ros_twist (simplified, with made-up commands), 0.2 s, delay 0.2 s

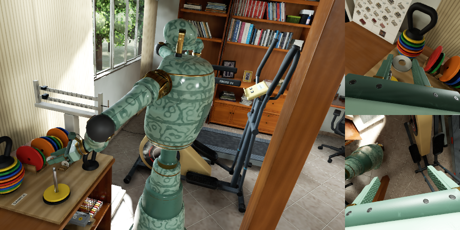R 84 -598 465, 0 0 -100, 0 -100 0, 110. L 373 485 215, 75 53 -39, 58 -82 1, 43. Base. Camera -352 1074 853, 29 -87 -41, -92 -37 12

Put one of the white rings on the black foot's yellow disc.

right_twist: {linear: {x: 0.000, y: 0.000, z: 0.000}, angular: {x: 0.00, y: 0.00, z: 0.00}}
right_gripper: {position: 0.110}
left_twist: {linear: {x: -0.007, y: 0.005, z: -0.004}, angular: {x: 0.04, y: 0.01, z: -0.01}}
left_gripper: {position: 0.033}
cmd_vel: {linear: {x: 0.000, y: 0.000}, angular: {z: 0.00}}
